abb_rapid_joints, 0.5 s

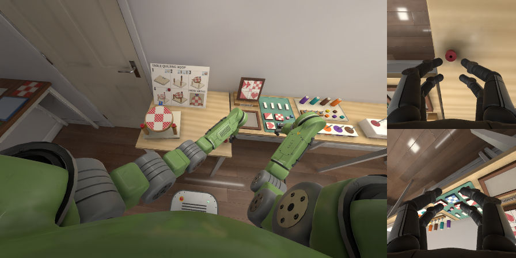R joints 34 7 22 88 142 114 52, 513 -489 992, 33 -22 -92, 56 83 0, 34, tips 18 -25 146, 18 25 146, -18 25 147, -18 -25 146. L joints -42 38 5 48 144 102 98, 520 -173 899, 12 -1 -99, 4 100 -1, 35, tips 18 25 147, 18 -25 147, -18 -24 146, -18 25 147. Torso joints 831. Base. Camera 101 4 1662, 51 5 -86, 10 -99 0
T_ROB_R: MoveAbsJ [33.9,6.6,22.0,88.2,142.0,114.5,52.5], vmax, fine, tool0;
T_ROB_R: g_MoveTo 34.0;
T_ROB_R: Set_thumb [18.1,-25.3,146.2];
T_ROB_R: Set_index [18.4,24.6,146.0];
T_ROB_R: Set_middle [-18.4,25.2,146.6];
T_ROB_R: Set_ring [-18.4,-24.9,146.4];
T_ROB_L: MoveAbsJ [-42.0,37.6,4.6,48.3,144.0,102.3,98.3], vmax, fine, tool0;
T_ROB_L: g_MoveTo 34.6;
T_ROB_L: Set_thumb [18.4,25.4,146.8];
T_ROB_L: Set_index [18.4,-25.2,146.6];
T_ROB_L: Set_middle [-18.4,-24.2,146.1];
T_ROB_L: Set_ring [-18.4,24.8,146.6];
Set_torso [831.0];
Set_base [0.0,0.0,0.0];

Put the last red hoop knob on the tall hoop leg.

T_ROB_R: g_MoveTo 33.8;
T_ROB_R: Set_thumb [18.0,-25.2,146.2];
T_ROB_R: Set_index [18.4,25.2,145.9];
T_ROB_R: Set_middle [-18.4,24.6,146.8];
T_ROB_R: Set_ring [-18.4,-24.3,146.1];
T_ROB_L: MoveAbsJ [-42.2,39.9,1.4,44.6,146.2,96.6,103.8], vmax, fine, tool0;
T_ROB_L: g_MoveTo 34.8;
T_ROB_L: Set_thumb [18.4,25.5,146.7];
T_ROB_L: Set_index [18.4,-25.3,146.5];
T_ROB_L: Set_middle [-18.4,-24.2,146.3];
T_ROB_L: Set_ring [-18.4,24.4,146.7];
Set_base [0.2,0.1,0.0];
